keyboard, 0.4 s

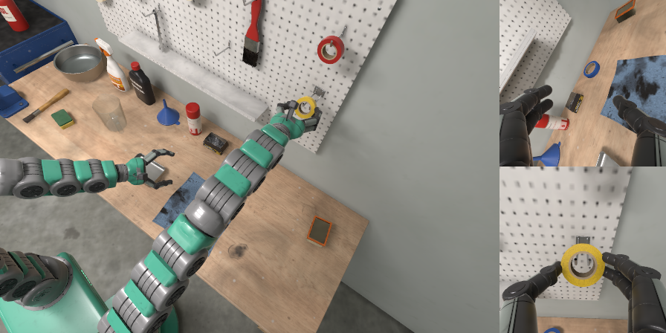R 208 573 548, 56 22 80, 83 -9 -55, 53, tips 0 -36 145, 12 35 147, -12 33 146. L -222 857 493, 80 43 41, -3 72 -70, 89, tips 0 54 145, 12 -53 147, -12 -53 147. Camera 1105, 7 85 51, 100 -8 0

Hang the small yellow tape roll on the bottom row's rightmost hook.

R> d9 f9 w13 i2 l1 x15
